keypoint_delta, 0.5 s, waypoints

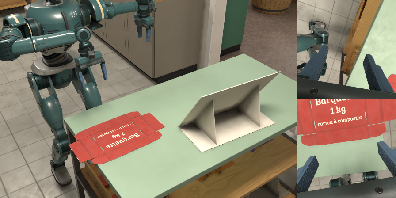R -241 827 1321, 19 95 -24, -80 0 -61, 100. L -27 811 1728, 0 100 0, 62 0 -79, 60. Base. Camera 1862, 0 57 82, 100 0 0

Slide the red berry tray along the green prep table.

R500500500 L500500500 B508551465
